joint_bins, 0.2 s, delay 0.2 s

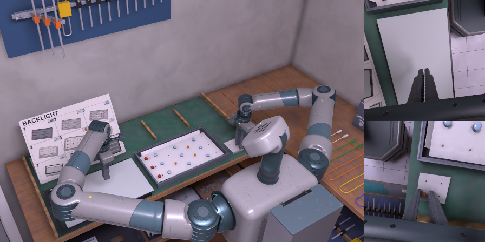R joints 96 56 -105 114 -92 79 -33, 544 -316 37, 0 0 -100, 100 1 0, 21. L joints 97 57 -93 102 -86 91 -45, 597 366 128, 0 0 -100, -100 -1 0, 4. Torso joints 650. Base. Camera -538 704 1393, 65 -41 -64, -51 -86 2

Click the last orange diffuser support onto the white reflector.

128 128 128 128 128 128 128 1 128 128 128 128 128 128 128 14 128 128 128 128
